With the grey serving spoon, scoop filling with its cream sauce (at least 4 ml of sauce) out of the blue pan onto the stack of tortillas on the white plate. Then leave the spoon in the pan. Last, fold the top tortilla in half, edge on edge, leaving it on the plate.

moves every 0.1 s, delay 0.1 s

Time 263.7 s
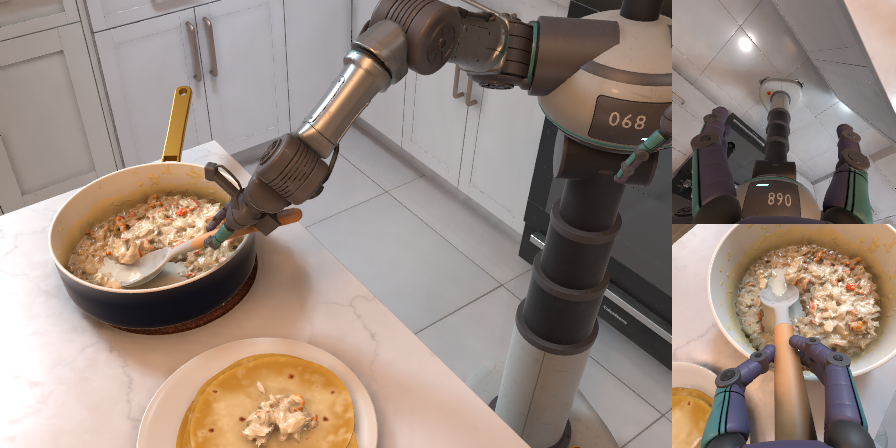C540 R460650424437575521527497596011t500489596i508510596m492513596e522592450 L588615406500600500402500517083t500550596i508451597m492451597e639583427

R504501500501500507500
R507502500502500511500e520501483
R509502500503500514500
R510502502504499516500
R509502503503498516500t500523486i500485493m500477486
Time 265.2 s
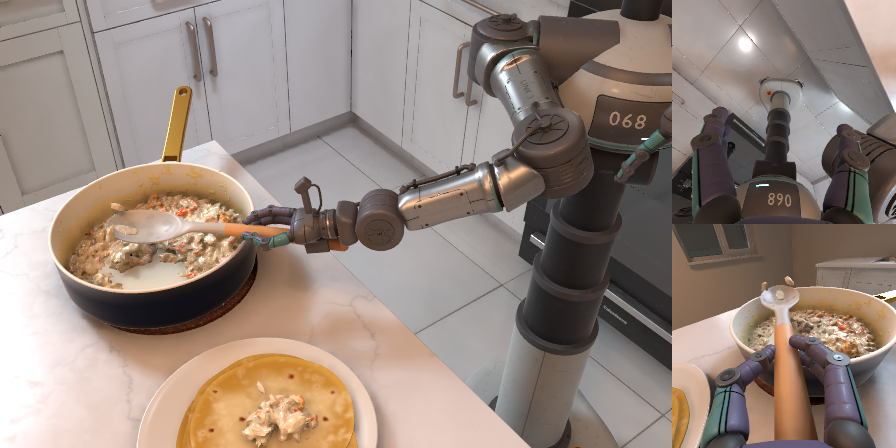C540 R471652429402516508508501600010t500489596i508510596m492513596e564624430 L588615406500600500402500517083t500550596i508451597m492451597e639583427

hold
hold
hold
hold
hold
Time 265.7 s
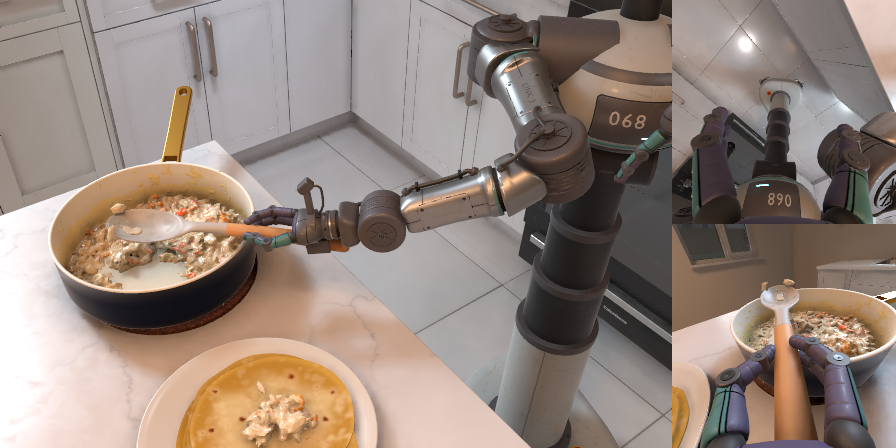C540 R471652429402516507508502600010t500489596i508510596m492513596e565625430 L588615406500600500402500517083t500550596i508451597m492451597e639583427

hold
hold
hold
hold
hold
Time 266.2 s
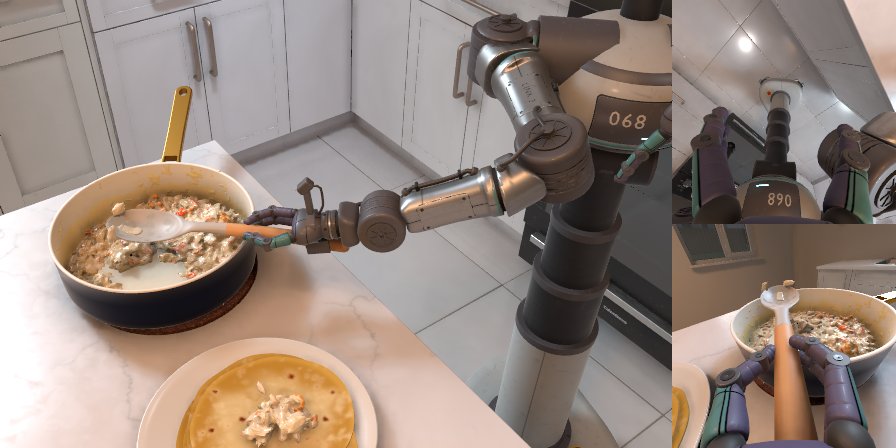C540 R471652429402516507508502600010t500489596i508510596m492513596e565624430 L588615406500600500402500517083t500550596i508451597m492451597e639583427

hold
hold
hold
hold
hold
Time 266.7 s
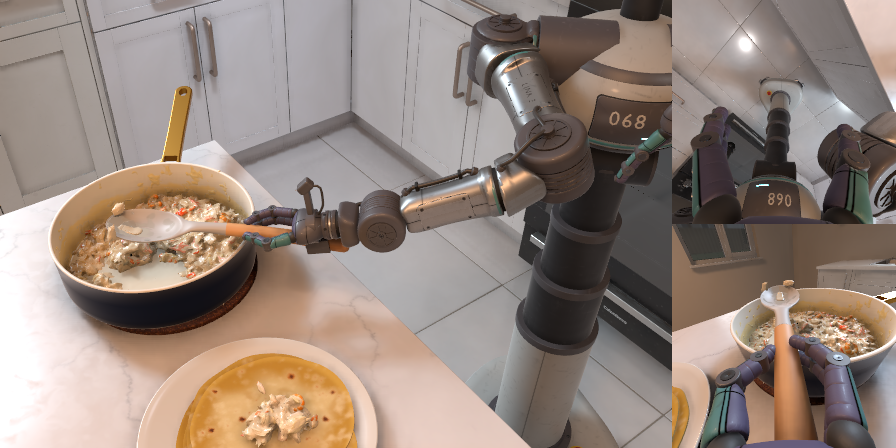C540 R471652429402516507508502600010t500489596i508510596m492513596e565624430 L588615406500600500402500517083t500550596i508451597m492451597e639583427

hold
hold
hold
hold
hold
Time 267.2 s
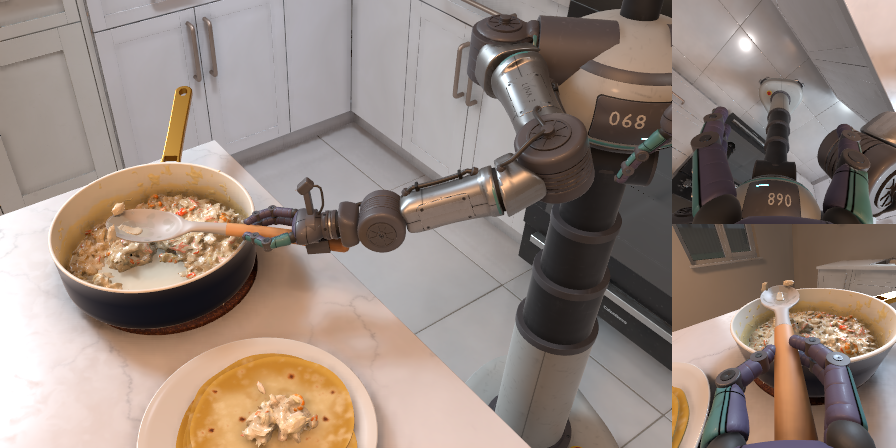C540 R471652429402516507508502600010t500489596i508510596m492513596e565624430 L588615406500600500402500517083t500550596i508451597m492451597e639583427

hold
hold
hold
hold
hold
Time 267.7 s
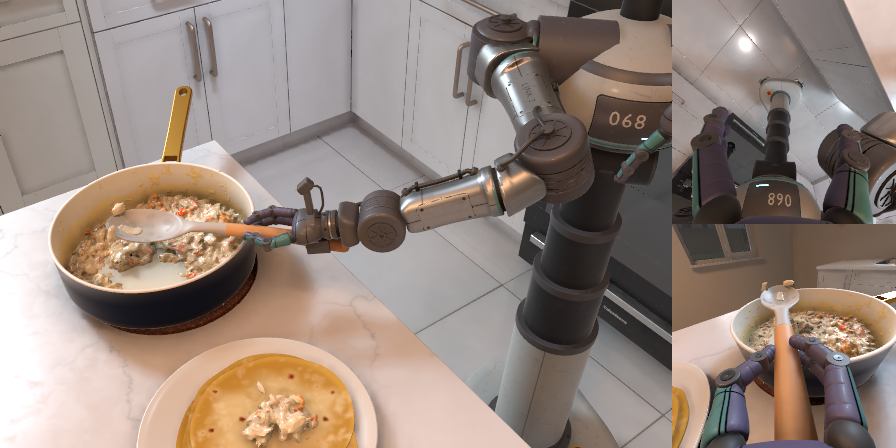C540 R471652429402516507508502600010t500489596i508510596m492513596e565624430 L588615406500600500402500517083t500550596i508451597m492451597e639583427

hold
hold
hold
hold
hold
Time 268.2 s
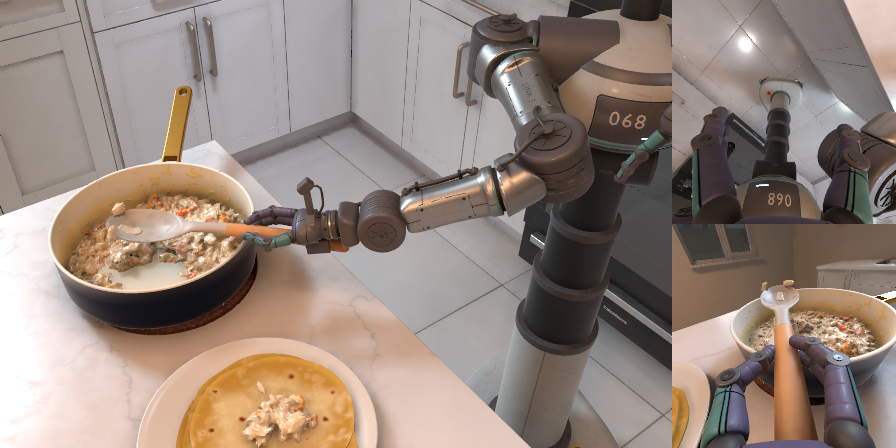C540 R471652429402516507508502600010t500489596i508510596m492513596e565624430 L588615406500600500402500517083t500550596i508451597m492451597e639583427

hold
hold
hold
hold
hold
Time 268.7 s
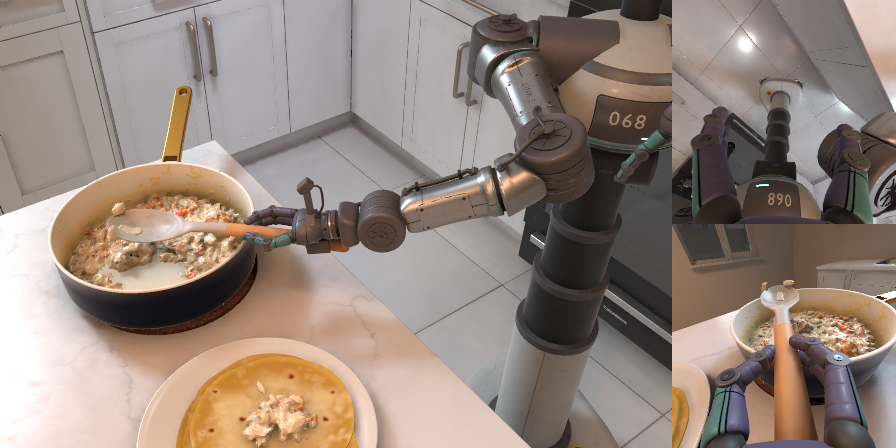C540 R471652429402516507508502600010t500489596i508510596m492513596e565624430 L588615406500600500402500517083t500550596i508451597m492451597e639583427

hold
hold
hold
hold
hold
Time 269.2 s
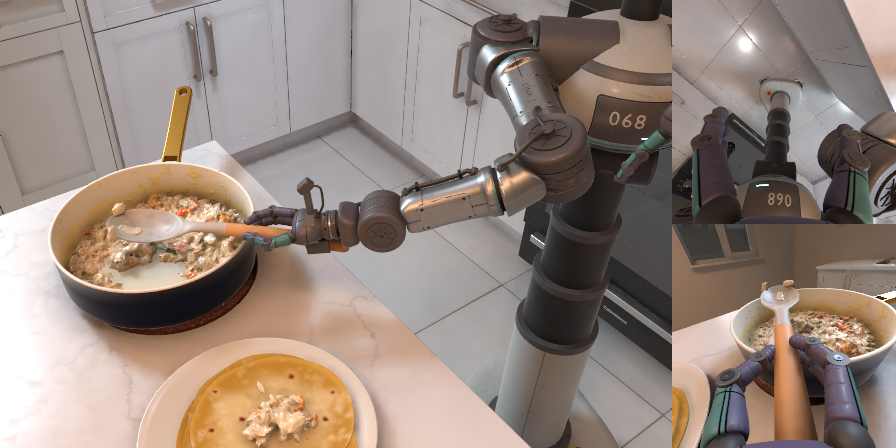C540 R471652429402516507508502600010t500489596i508510596m492513596e565624430 L588615406500600500402500517083t500550596i508451597m492451597e639583427

hold
hold
hold
hold
R500496504500497499500e501496500
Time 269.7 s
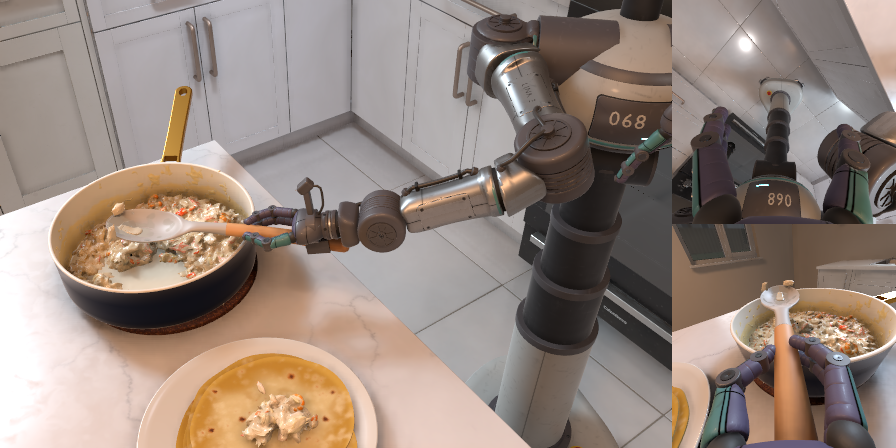C540 R471652429402516507508502600010t500489596i508510596m492513596e565624430 L588615406500600500402500517083t500550596i508451597m492451597e639583427

R499494509501495497500e496483498
R499493515502494493500e487462499 Le499503500
R500492516502491490500e477445504
R502491517502488488500e472441511
R502492517503487488500e469445518
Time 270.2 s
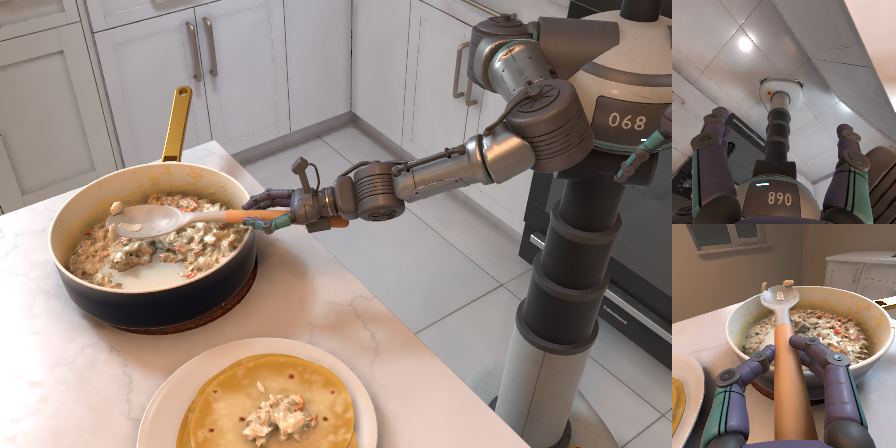C540 R471649435403525498498499600010t500489596i508509596m492513596e559609430 L588615406500600500402500517083t500550596i508451597m492451597e639583427

R501491518503487488500e470451523
R501491518503487488500
R501491519503488488500
R500491519503488488500
R496493517504487489500
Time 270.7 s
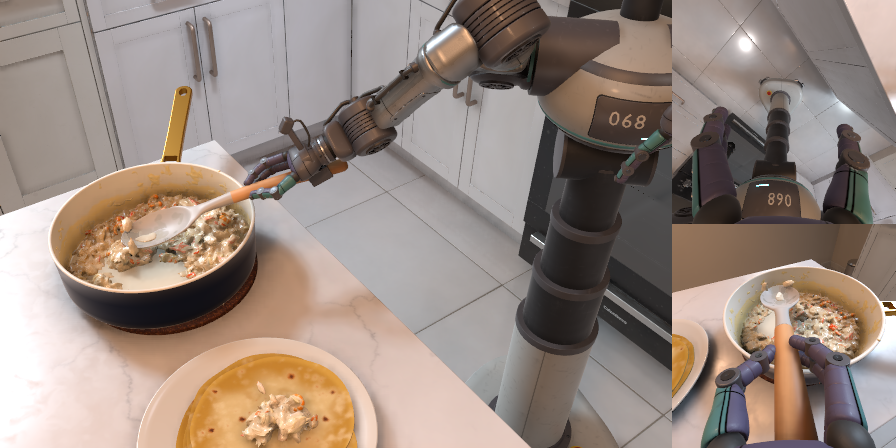C540 R471645444414546478474498597010t500489596i508509596m492513596e544583444 L588615406500600500402500517083t500550596i508451597m492451597e639583426

R493495515505487490500t500525483i500482491
R490497513506486490500
R488498512506486491500
R488499512506486492500e478493546
R488499512506486491500e480498549
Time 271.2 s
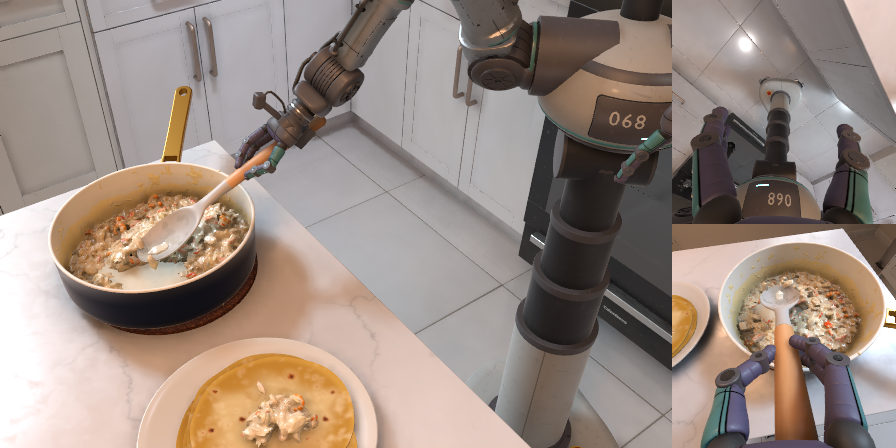C540 R468643451433564463450497587010t500490595i508510596m492513596e530571468 L588615406500600500402500517083t500550596i508451597m492451597e639583426

R489500510506488492500e484502539
R490500509505490495500e489505520
R492502508505491496500e492505506
R496507505504494496500e492506499
R498510502e492506498
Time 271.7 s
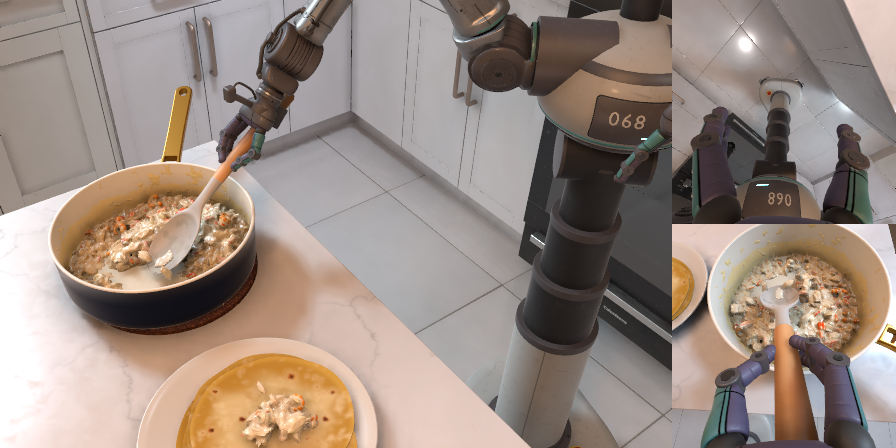C540 R462644457450576458433497574010t500490595i508510596m492513596e522572484 L588615406500600500402500517083t500550596i508451597m492451597e639583426

R498512500499499501500e491507504
R498512497497499502500e489509507
R498512496496499503500e490509506
R498511497495500505500e491509499
R499512499494500506500e493508486
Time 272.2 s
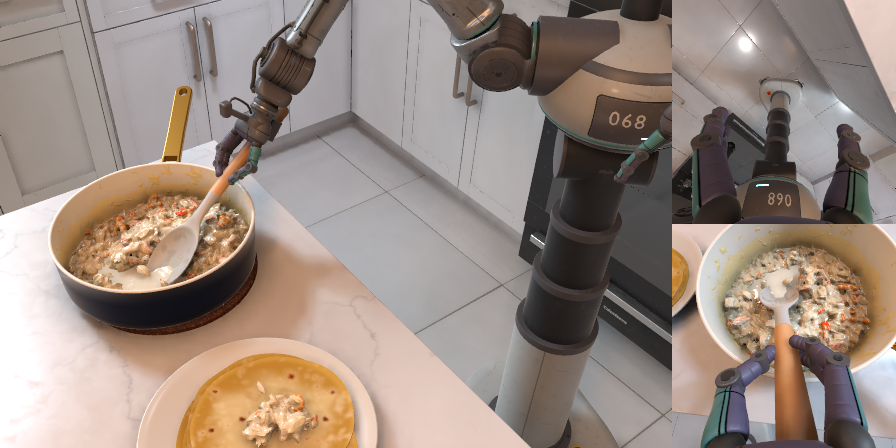C540 R460650456450574454431498572010t500490595i508510596m492513596e516576486 L588615406500600500402500517083t500550596i508451597m492451597e639583426

R500512500494500506500e494509480
R500509501495500505500e495508484
R500505501497500503500e497506490
R500502501
hold
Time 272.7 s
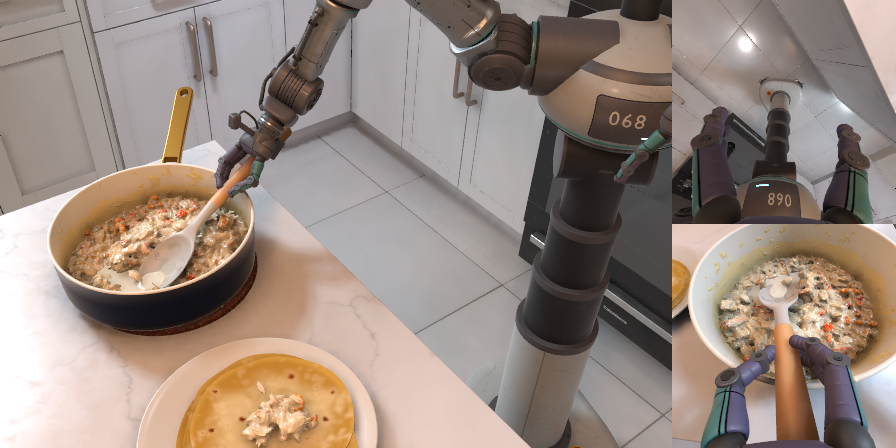C540 R460655456444564448431498572010t500490595i508510596m492513596e514580479 L588615406500600500402500517083t500550596i508451597m492451597e639583426

hold
hold
hold
hold
hold
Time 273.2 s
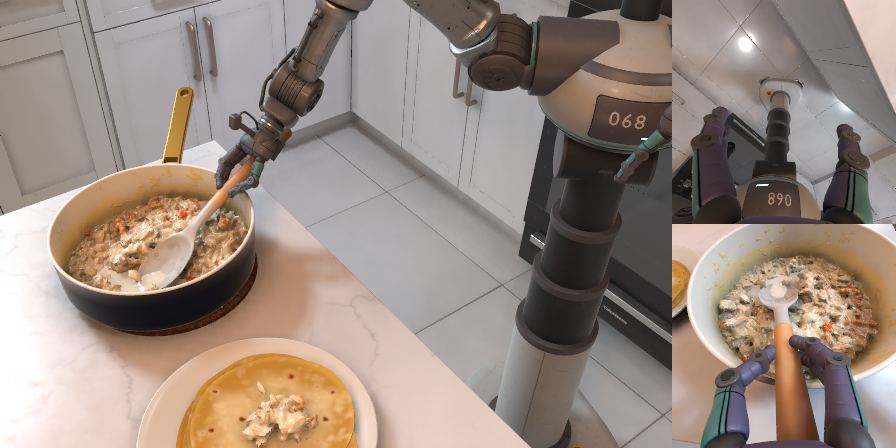C540 R460655456444564448431498572010t500490595i508510596m492513596e513580478 L588615406500600500402500517083t500550596i508451597m492451597e639583426

hold
R502500502497500503500e499502495
R504500504493500506500e498505490
R505498505490500508500e497507491
R506495506489500510500e495508495
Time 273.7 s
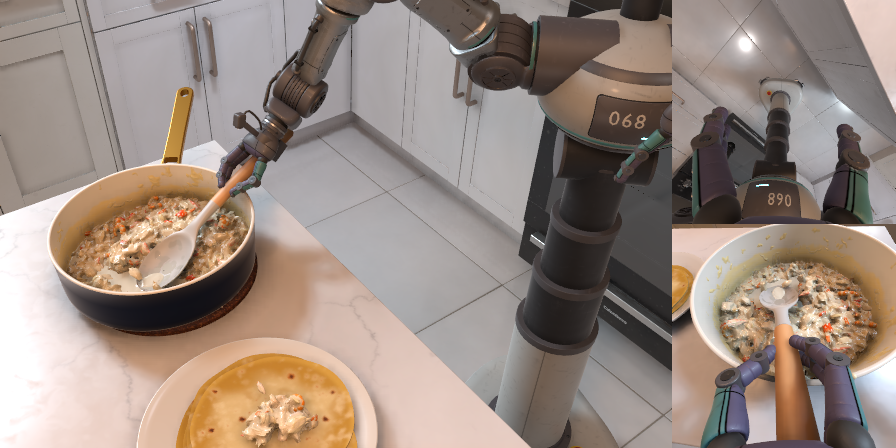C540 R461655457441559445431499572010t500490595i508510596m492513596e513581476 L588615406500600500402500517083t500550596i508451597m492451597e639583426

R505494506488500512500e493508502
R504493504487500512500e492509503
R503493502488500511500e492511500
R503493500489500510500e493510502
R503495498491500509500
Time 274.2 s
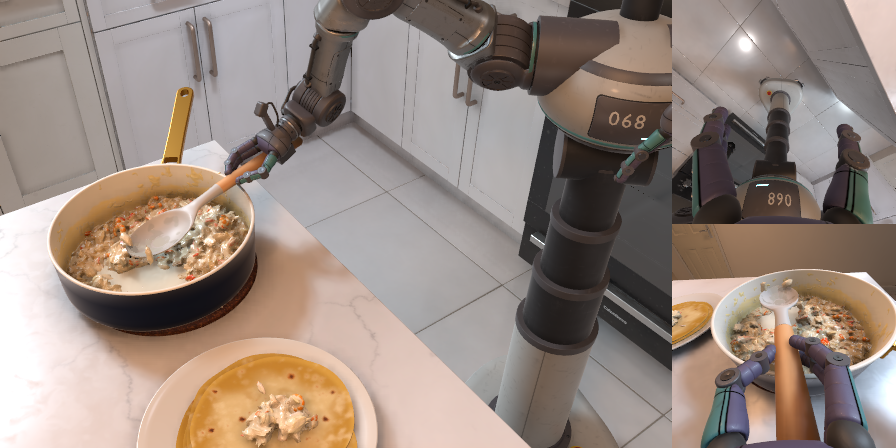C540 R463652459431532434431501572010t500490595i508510596m492513596e509586476 L588615406500600500402500517083t500550596i508451597m492451597e639583426

R503496498492500507500
R502497499495500504500
R500499499497500502500
R500499499
hold
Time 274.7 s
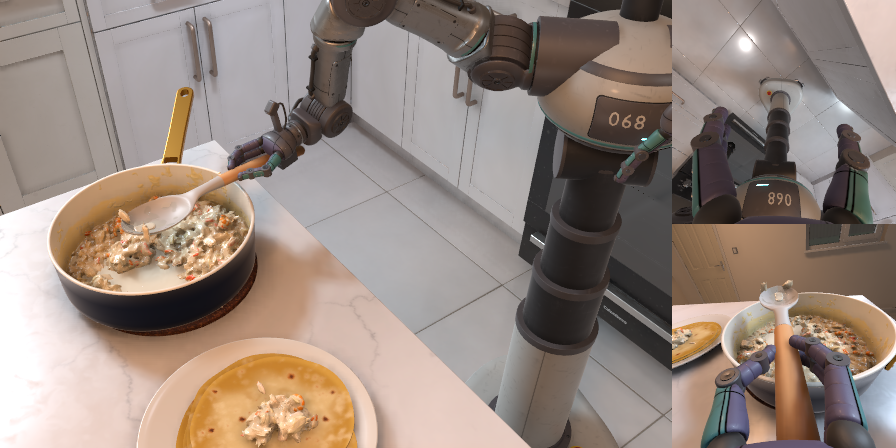C540 R464650458429516432431502572010t500490595i508510596m492513596e507590478 L588615406500600500402500517083t500550596i508451597m492451597e639583426

hold
hold
hold
hold
hold
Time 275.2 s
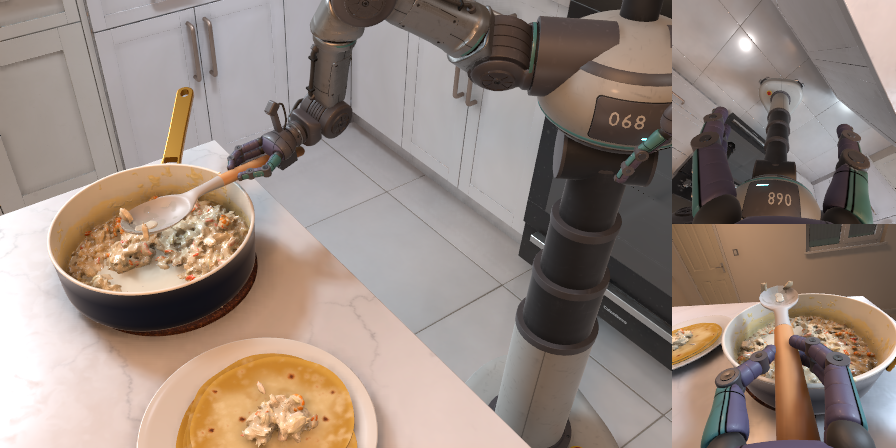C540 R464650458429515432431503572010t500490595i508510596m492513596e507590478 L588615406500600500402500517083t500550596i508451597m492451597e639583426

hold
hold
hold
hold
hold
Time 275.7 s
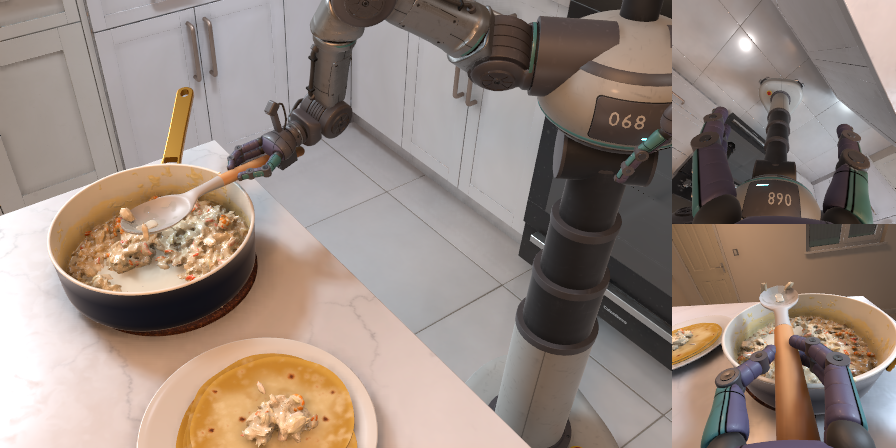C540 R464650458429515432431503572010t500490595i508510596m492513596e507590478 L588615406500600500402500517083t500550596i508451597m492451597e639583426

hold
hold
hold
hold
hold
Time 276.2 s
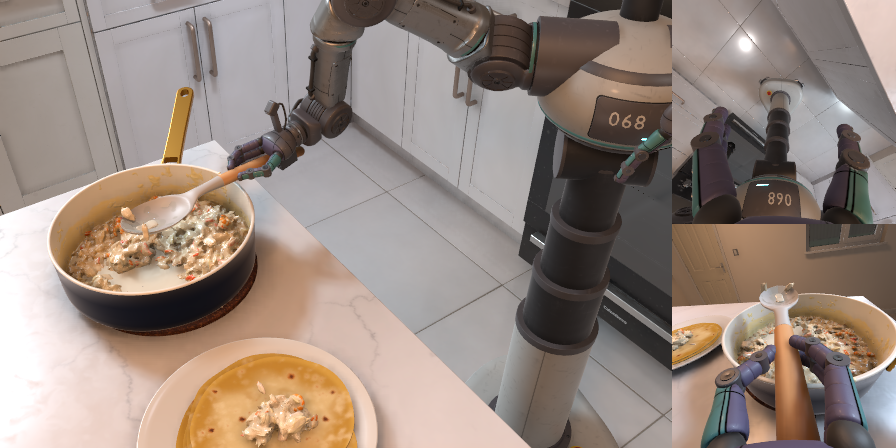C540 R464650458429515432431503572010t500490595i508510596m492513596e507590478 L588615406500600500402500517083t500550596i508451597m492451597e639583426

hold
hold
hold
hold
hold
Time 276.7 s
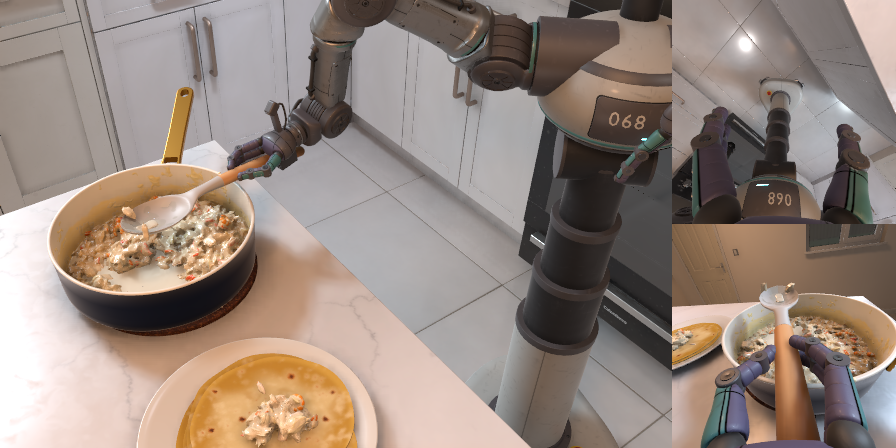C540 R464650458429515432431503572010t500490595i508510596m492513596e507590478 L588615406500600500402500517083t500550596i508451597m492451597e639583426

hold
hold
Rt500524485i500481490m500475486
hold
hold
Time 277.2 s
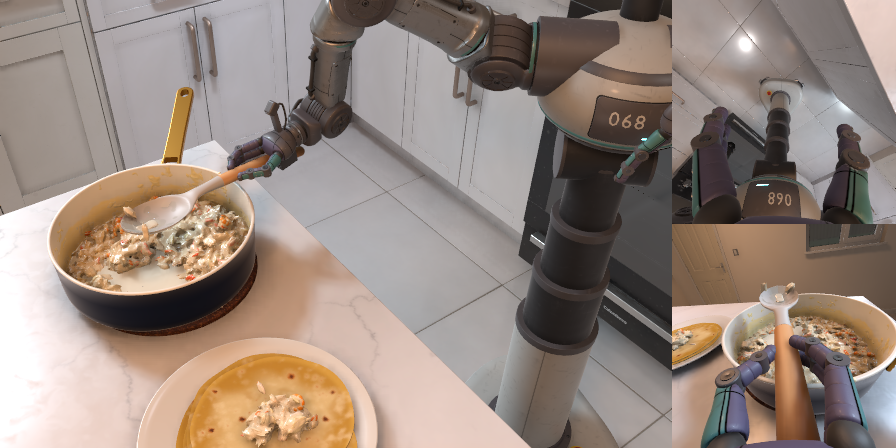C540 R464650458429515432431503572010t500490595i508510596m492513596e507590478 L588615406500600500402500517083t500550596i508451597m492451597e639583426

hold
hold
hold
hold
hold
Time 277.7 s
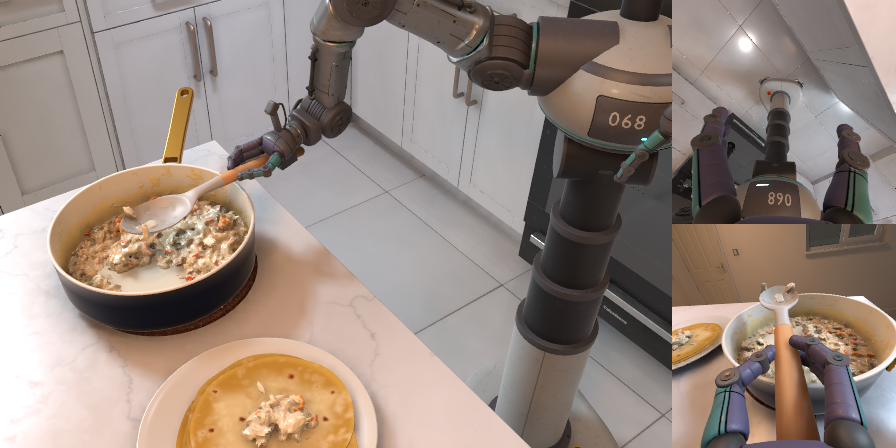C540 R464650458429515432431503572010t500490595i508510596m492513596e507590478 L588615406500600500402500517083t500550596i508451597m492451597e639583426

hold
hold
hold
hold
hold
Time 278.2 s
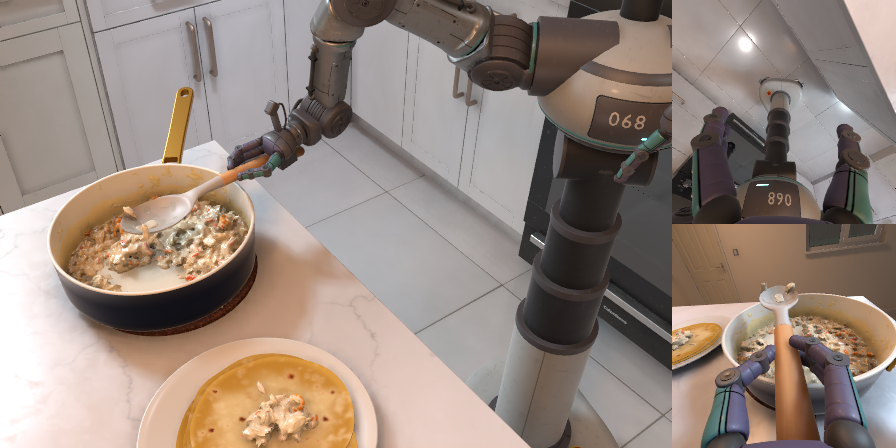C540 R464650458429515432431503572010t500490595i508510596m492513596e507590478 L588615406500600500402500517083t500550596i508451597m492451597e639583426

hold
hold
hold
hold
hold
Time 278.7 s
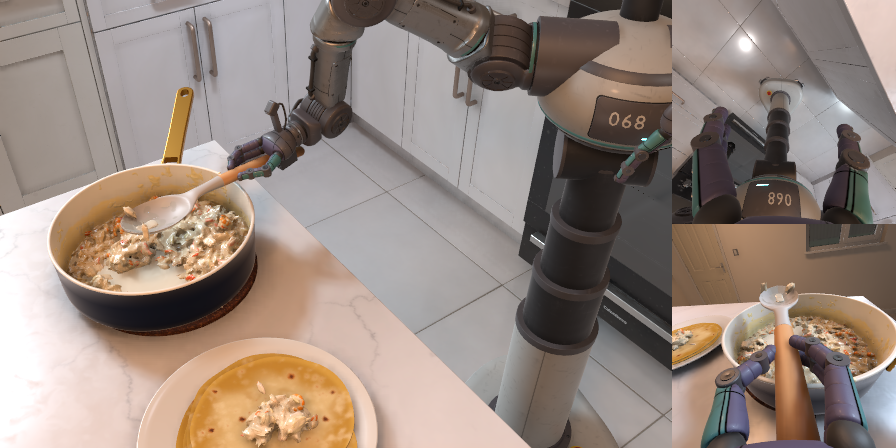C540 R464650458429515432431503572010t500490595i508510596m492513596e507590478 L588615406500600500402500517083t500550596i508451597m492451597e639583426

hold
hold
hold
hold
hold
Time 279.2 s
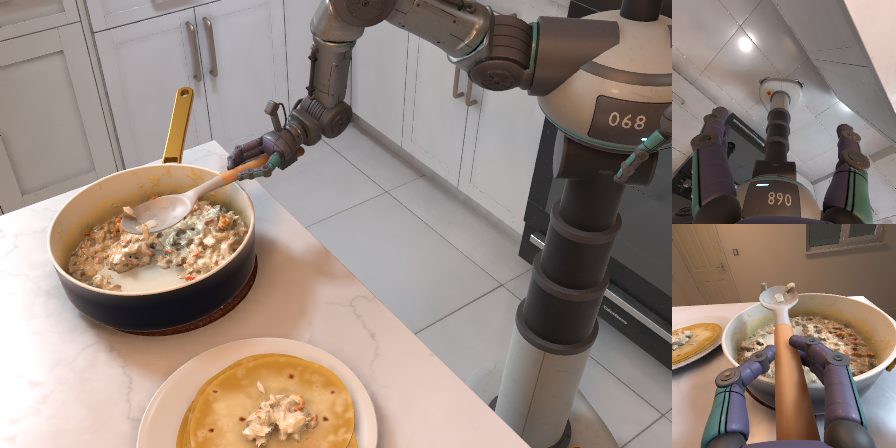C540 R464650458429515432431503572010t500490595i508510596m492513596e507590478 L588615406500600500402500517083t500550596i508451597m492451597e639583426

hold
hold
R503500497
R508500492500499500500
R514500485
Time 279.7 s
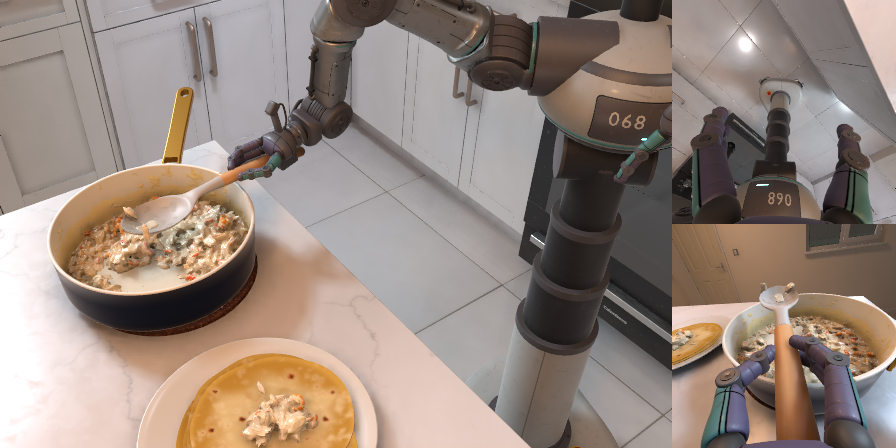C540 R464650458429515432431503572010t500490595i508510596m492513596e507589478 L588615406500600500402500517083t500550596i508451597m492451597e639583426

R519500478501499500500
R524500473501498500500
R527500469500498500500
R528500468500498500500
R529500468500498500500
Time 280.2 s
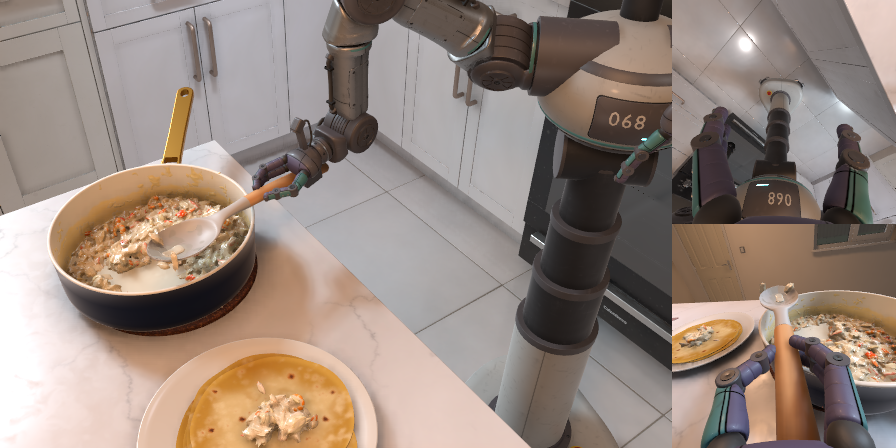C540 R475650445431516430429502571010t500490595i508510596m492513596e509588474 L588615406500600500402500517083t500550596i508451597m492451597e639583426

R528500468501497499500
R527499469
R523498471503498497500
R518496474506497495500
R512493477509497494500
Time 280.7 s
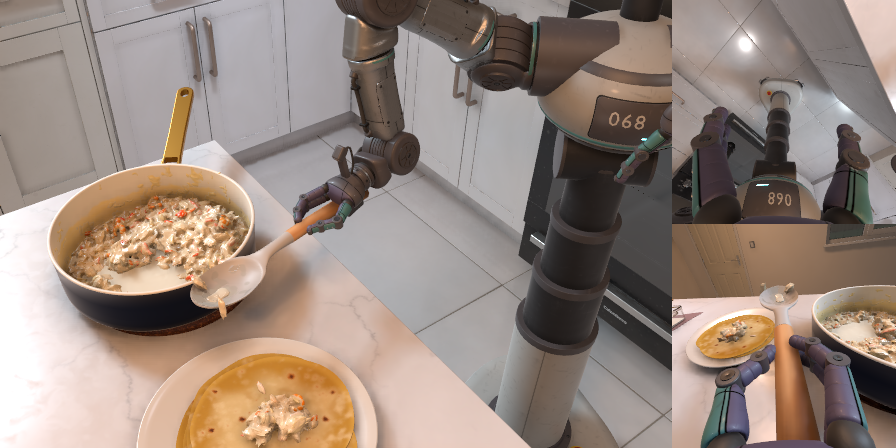C540 R490650428434520428427502568010t500490595i508510596m492513596e512587469 L588615406500600500402500517083t500550596i508451597m492451597e639583426

R507491480511497492500
R505491482513497490500
R502490484514497490500
R499489484514498490500
R497489484514499490500
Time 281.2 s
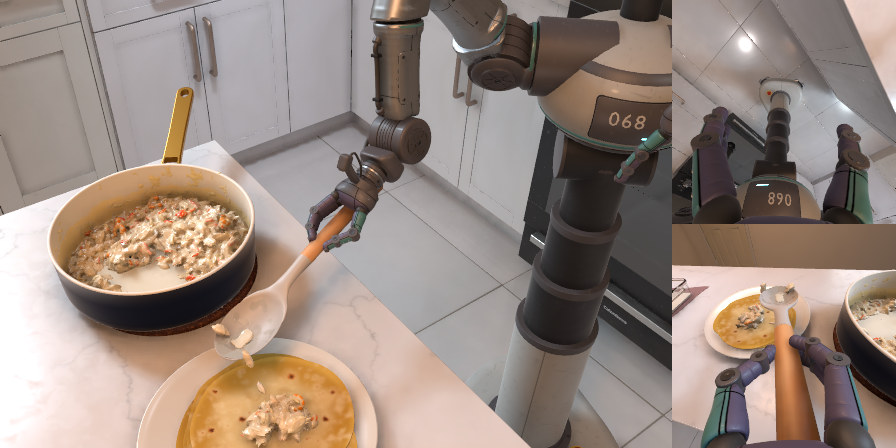C540 R494646417443545431423499563010t500490595i508510596m492513596e523576468 L588615406500600500402500517083t500550596i508451597m492451597e639583426

R494488484514499489500
R491488484514499489500
R490488484515500490500
R491488484515500490500
R491489484515500490500
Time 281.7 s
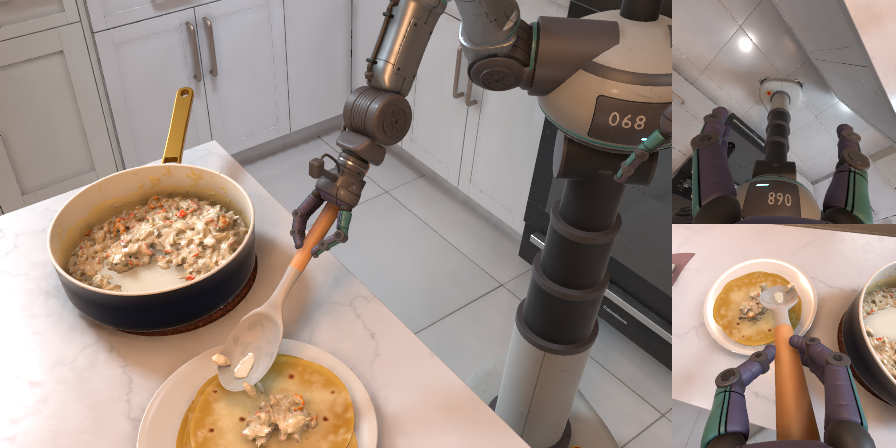C540 R491640408455572446421497562010t500490595i508510596m492513596e535571463 L588615406500600500402500517083t500550596i508451597m492451597e639583426

R490489484515500490500
R490488483515500489500
R490488484514500490500
R491489486513500491500
R493491488511500492500
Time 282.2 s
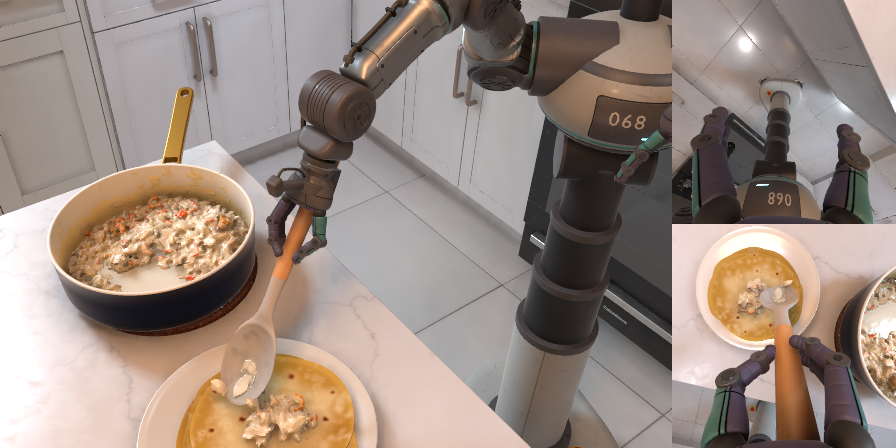C540 R485634399471591469421495561010t500490595i508510596m492513596e536580450 L588615406500600500402500517083t500550596i508451597m492451597e639583426

R495493491508500495500
R497495495505500497500
R499497498
hold
R500499500
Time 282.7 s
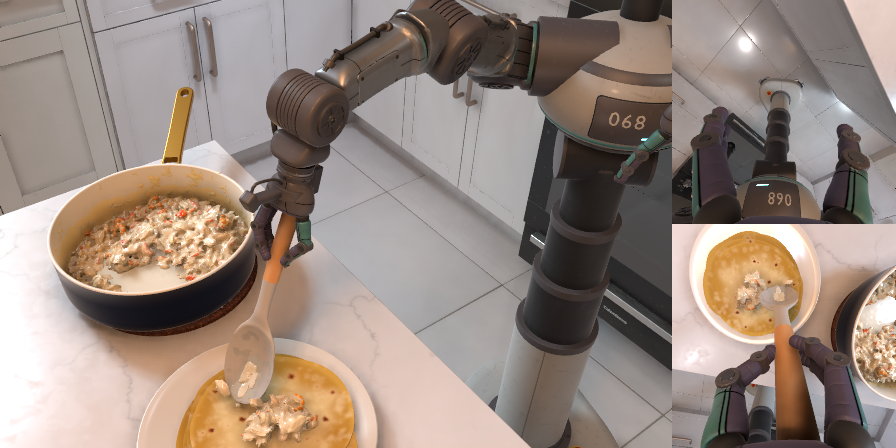C540 R483632395479596482420494560010t500490595i508510596m492513596e529592444 L588615406500600500402500517083t500550596i508451597m492451597e639583426

hold
hold
hold
hold
hold
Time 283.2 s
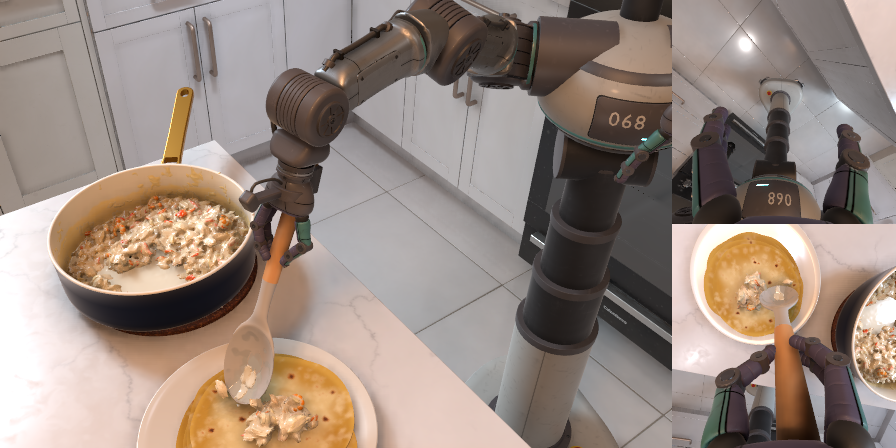C540 R483632395479596482420494560010t500490595i508510596m492513596e529592444 L588615406500600500402500517083t500550596i508451597m492451597e639583426

hold
hold
hold
hold
hold
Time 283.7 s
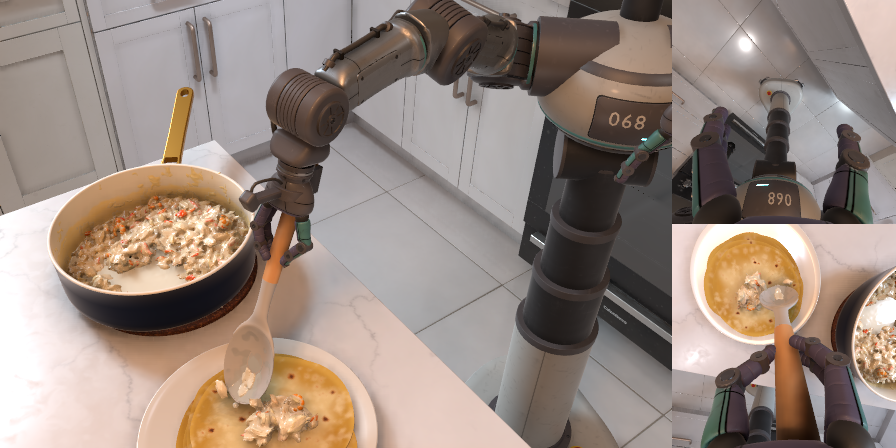C540 R483632395479596482420494560010t500490595i508510596m492513596e529592444 L588615406500600500402500517083t500550596i508451597m492451597e639583426

hold
hold
hold
hold
hold
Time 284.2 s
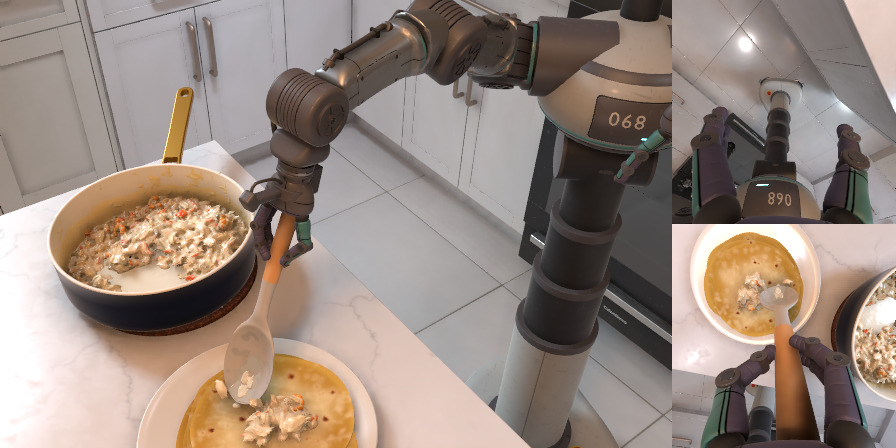C540 R483632395479596482420494560010t500490595i508510596m492513596e529592444 L588615406500600500402500517083t500550596i508451597m492451597e639583426

hold
hold
hold
hold
hold
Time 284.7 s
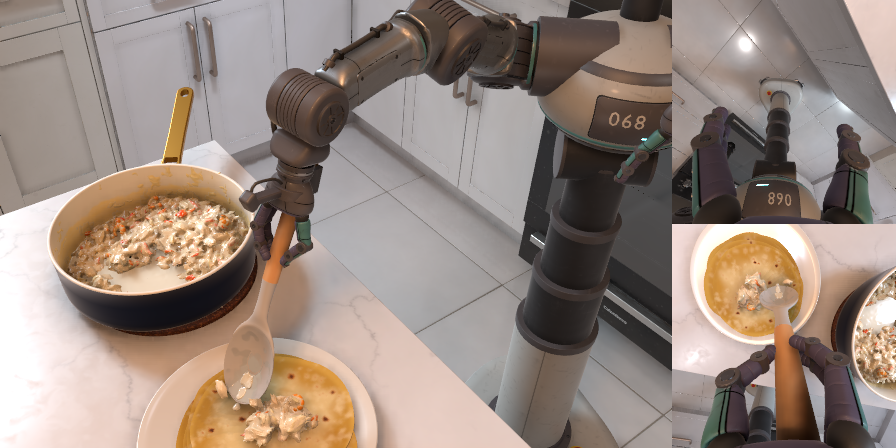C540 R483632395479596482420494560010t500490595i508510596m492513596e529592444 L588615406500600500402500517083t500550596i508451597m492451597e639583426

hold
hold
hold
Ri500480489m500475485
hold
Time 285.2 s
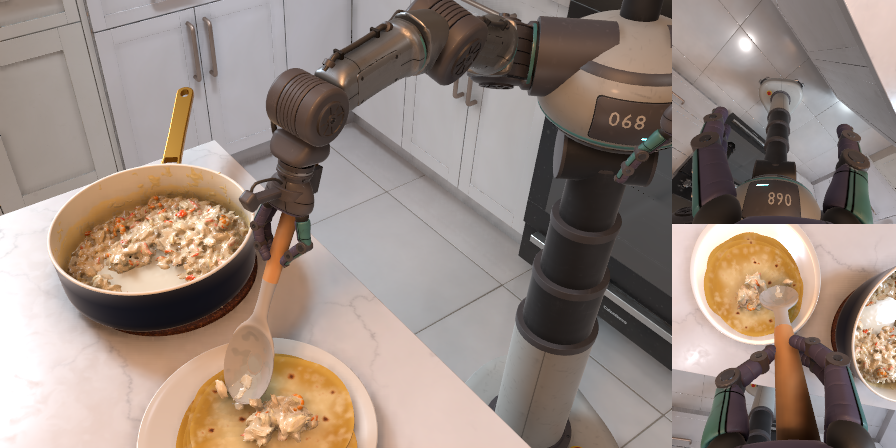C540 R483632395479596482420494560010t500490595i508510596m492513596e529592444 L588615406500600500402500517083t500550596i508451597m492451597e639583426

hold
hold
hold
hold
hold
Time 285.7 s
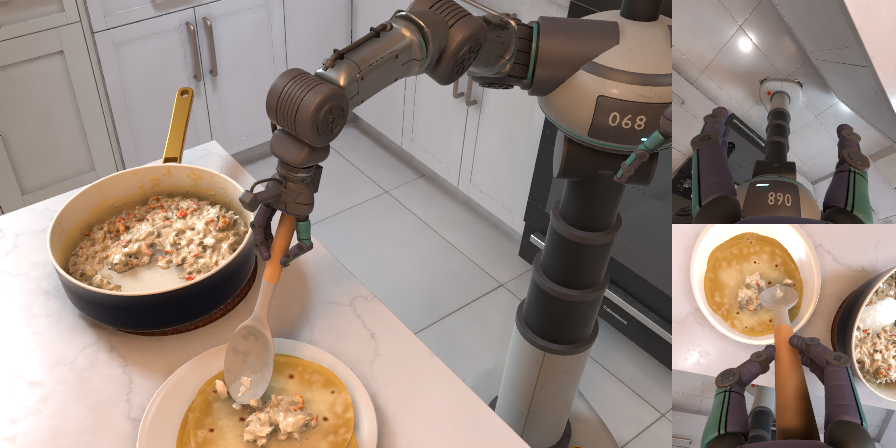C540 R483632395479596482420494560010t500490595i508509596m492513596e529592444 L588615406500600500402500517083t500550596i508451597m492451597e639583426

hold
hold
hold
hold
hold
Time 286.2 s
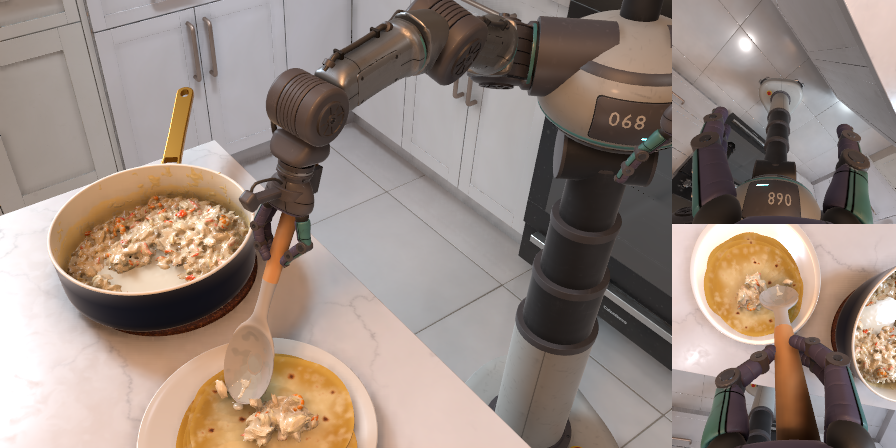C540 R483632395479596482420494560010t500490595i508509596m492513596e529592444 L588615406500600500402500517083t500550596i508451597m492451597e639583426

hold
hold
hold
hold
hold
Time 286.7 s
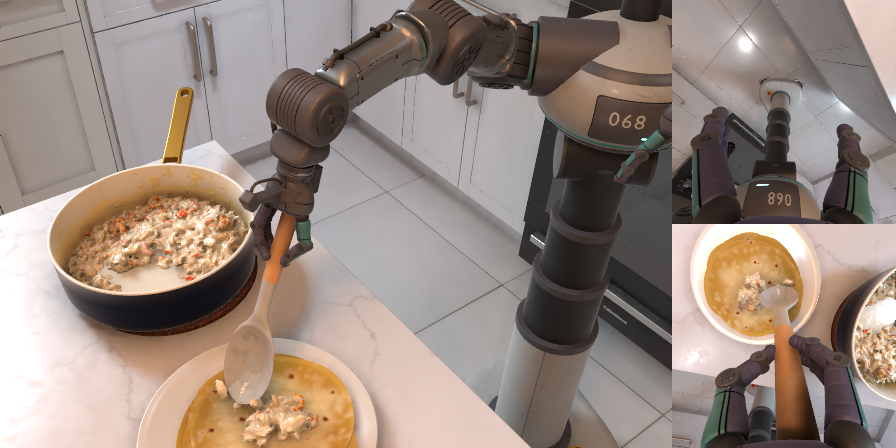C540 R483632395479596482420494560010t500490595i508509596m492513596e529592444 L588615406500600500402500517083t500550596i508451597m492451597e639583426

hold
hold
hold
hold
hold
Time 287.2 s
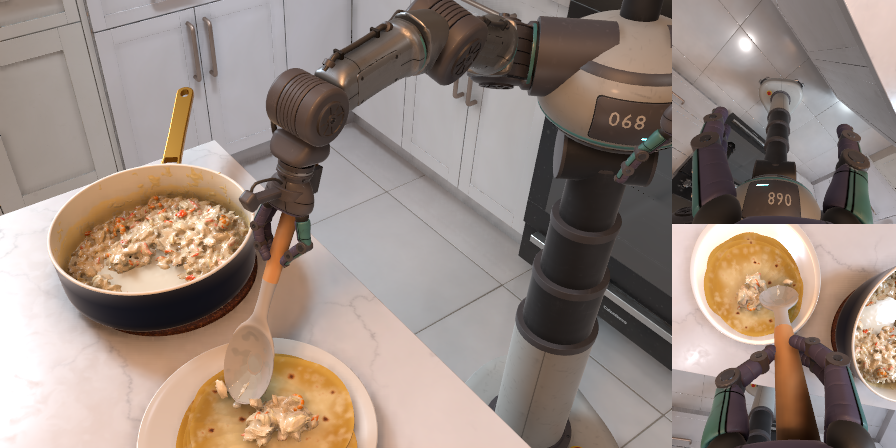C540 R483632395479596482420494560010t500490595i508509596m492513596e529592444 L588615406500600500402500517083t500550596i508451597m492451597e639583426

hold
hold
hold
hold
hold
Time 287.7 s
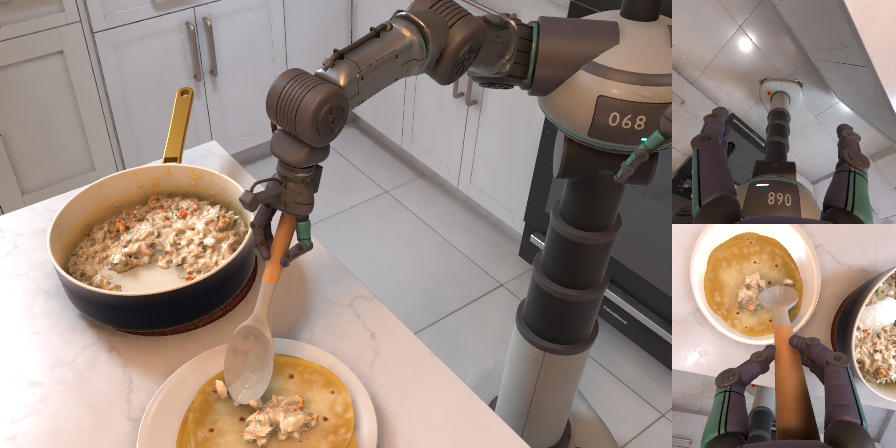C540 R483632395479596482420494560010t500490595i508509596m492513596e529592444 L588615406500600500402500517083t500550596i508451597m492451597e639583426

hold
hold
hold
hold
hold
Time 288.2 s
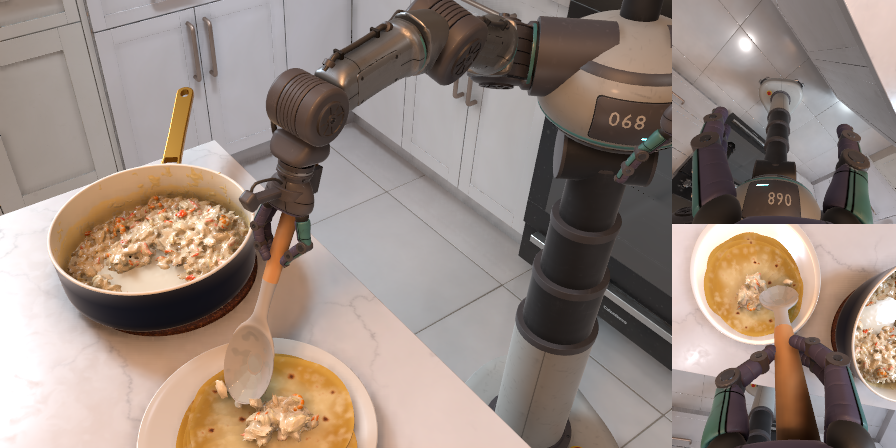C540 R483632395479596482420494560010t500490595i508509596m492513596e529592444 L588615406500600500402500517083t500550596i508451597m492451597e639583426

hold
hold
hold
hold
hold
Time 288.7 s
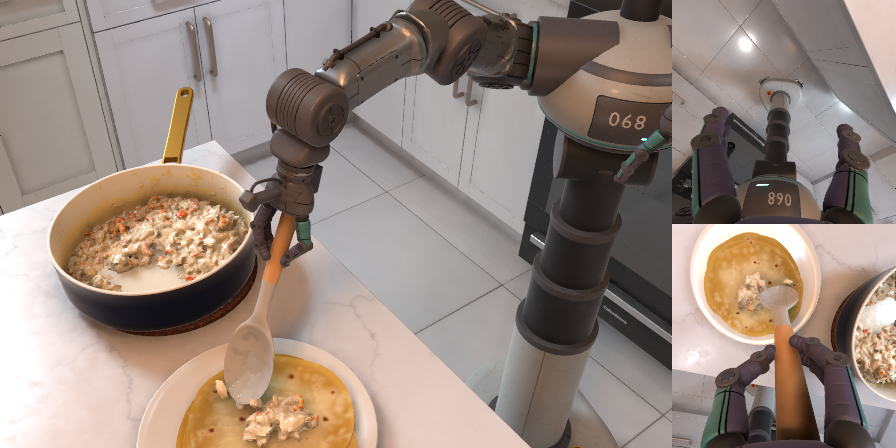C540 R483632395479596482420494560010t500490595i508509596m492513596e529592444 L588615406500600500402500517083t500550596i508451597m492451597e639583426

hold
hold
hold
hold
hold
